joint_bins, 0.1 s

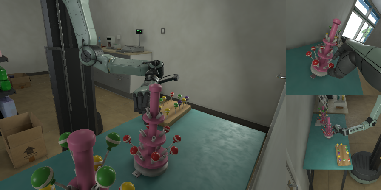R joints -38 6 84 -63 -89 110, 570 115 122, 44 -22 -87, 34 -86 39, 26, tips 19 24 149, 19 85 150, 8 53 80, -13 49 73. Torso joints 794. Base. Camera 993 -219 418, -77 54 -35, 57 82 3

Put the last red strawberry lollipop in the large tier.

121 121 144 130 130 111 63 128 129 128 128 128 128 128 128 129 128 128 129 128 128 128 128
